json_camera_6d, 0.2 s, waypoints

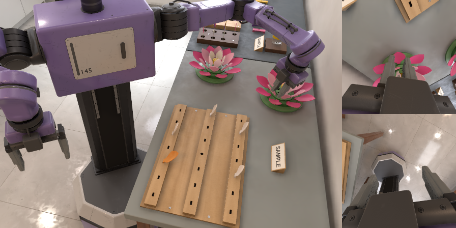R -304 104 753, -1 71 70, -94 24 -25, 94. L 375 -81 1095, -12 56 82, -54 -73 42, 20. Base. Camera 840, 1 -71 -70
{"right": {"position": [-0.304, 0.104, 0.753], "rotation": [0.347, 0.662, -0.664, -0.938, 0.238, -0.254], "gripper": 0.094}, "left": {"position": [0.375, -0.081, 1.095], "rotation": [-0.835, 0.386, -0.391, -0.536, -0.730, 0.423], "gripper": 0.020}, "base": [0.000, 0.000, 0.000]}

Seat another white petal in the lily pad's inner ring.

{"right": {"position": [-0.304, 0.104, 0.753], "rotation": [0.347, 0.662, -0.665, -0.938, 0.238, -0.253], "gripper": 0.094}, "left": {"position": [0.316, -0.041, 1.057], "rotation": [-0.501, 0.605, -0.619, -0.837, -0.522, 0.167], "gripper": 0.020}, "base": [0.000, 0.000, 0.000]}
